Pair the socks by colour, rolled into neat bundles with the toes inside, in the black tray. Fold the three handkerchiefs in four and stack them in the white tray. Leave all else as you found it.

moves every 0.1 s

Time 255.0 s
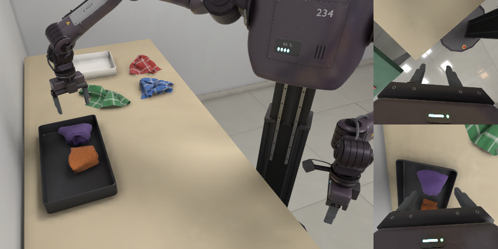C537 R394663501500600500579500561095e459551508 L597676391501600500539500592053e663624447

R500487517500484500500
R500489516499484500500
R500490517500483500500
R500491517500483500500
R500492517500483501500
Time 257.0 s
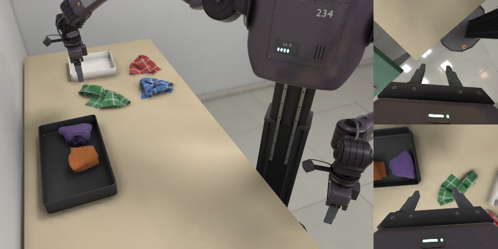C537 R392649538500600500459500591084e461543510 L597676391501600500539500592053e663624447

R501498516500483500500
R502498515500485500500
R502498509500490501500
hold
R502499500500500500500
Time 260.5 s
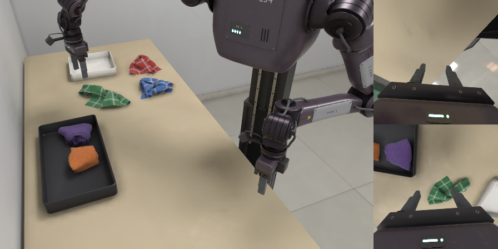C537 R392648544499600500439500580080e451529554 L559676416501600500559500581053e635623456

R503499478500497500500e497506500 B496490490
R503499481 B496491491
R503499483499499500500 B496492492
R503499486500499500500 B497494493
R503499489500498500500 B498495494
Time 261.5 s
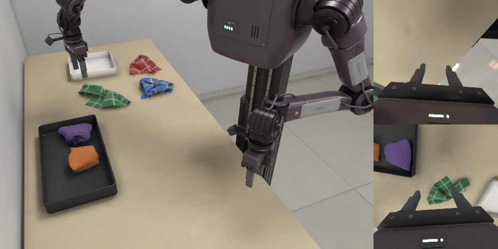C537 R391648544500600500439500580080e449531563 L551676422501600500563500578053e630623458

hold
hold
hold
R501509505500492500494
R500518510500485500500
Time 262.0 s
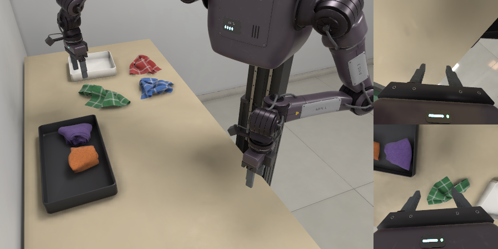C537 R391649544500600500438500578080e448532563 L551676422501600500563500578053e630623458

R500521512500483500500
R499520512500482500500
R500520510500482500494
R500518509500482501500
R500518509500482501494
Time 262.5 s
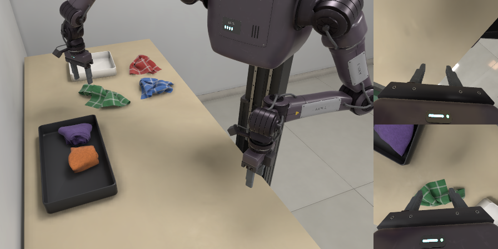C537 R391662550500600500414500550068e445539562 L551676422501600500563500578053e630623458

R499518508500482500500
R500518507500483500494
R500516506500483501500
R500515506500482501494
R500516505500482500500
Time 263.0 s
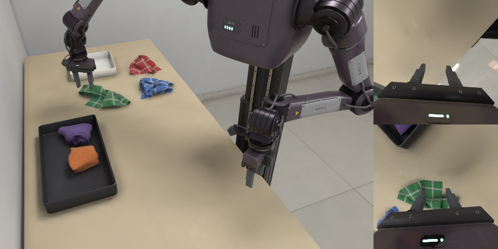C537 R390672554500600500402500518050e443547562 L551676422501600500563500578053e630623458

R501515505500483500494
R501515505500483500500
R500514504500482501494
R501513505500483501500
R500512504500483501496e512537515
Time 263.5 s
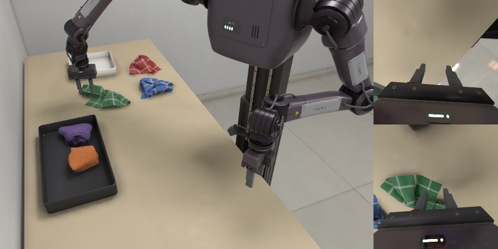C537 R389680557500600500401500488038e444558565 L551676422501600500563500578053e630623458

R502511504501484500500e512538513
R503507500500489499500e504520502
Re500506499
hold
hold
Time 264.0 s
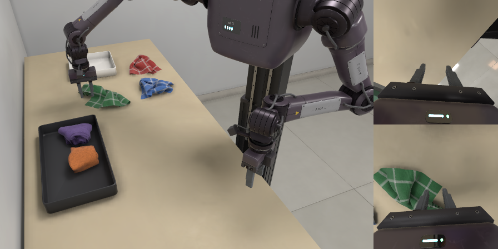C537 R389685557500600500405500469034e447568568 L551676422501600500563500578053e630624458

hold
hold
R502498500
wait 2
R502498500
hold
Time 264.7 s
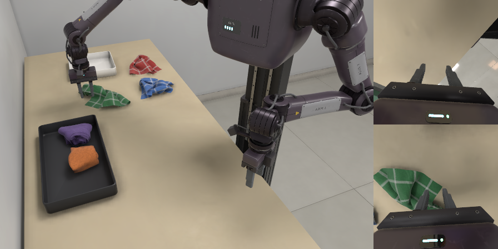C537 R389684557500600500405500469034e446568568 L551676422501600500563500578053e630624458

hold
hold
R502498498 B500499499
R502498496 B499498498
R502498494500499501500 B499497497
R502499492 B499497496
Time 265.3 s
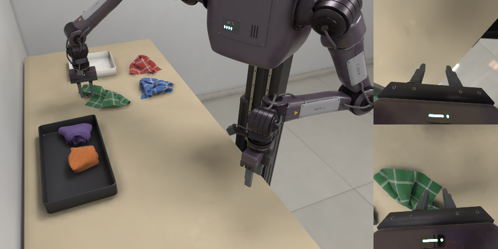C537 R389684557500600500405500469034e446567569 L550676423501600500563500578053e630624458

R502499490500499500500 B498496495
R502499488 B498495494
R503499487500499500500 B498493492
R503499485500498500500 B497493491
R502499482500498500500 B497492491
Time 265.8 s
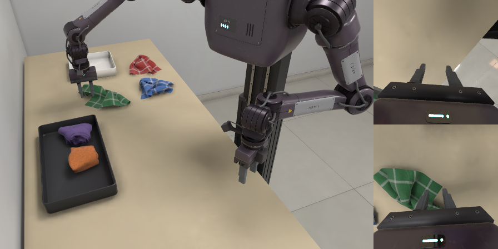C537 R389684557500600500405500469034e447570574 L547676426501600500565500576053e627624459

R503498480500498500500 B497492490
R503498479500498500500 B497491489
R504499477500498500500 B496490488
R503499476500497500500 B496489488
R503499475500497500500 B496489487
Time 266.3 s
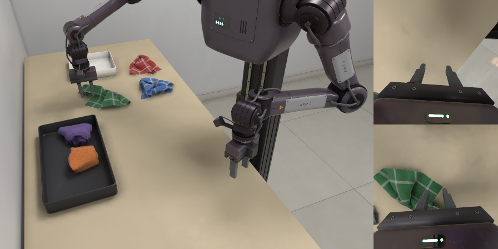C537 R389684557500600500405500469034e447576582 L541676431501600500568500573053e622623461

R503499473500497500500 B496488486
R503499471500497500500 B495487485
R503499470500497501500 B495487484
R504499469500497500500 B495487484
R504499468500497500500 B495486483
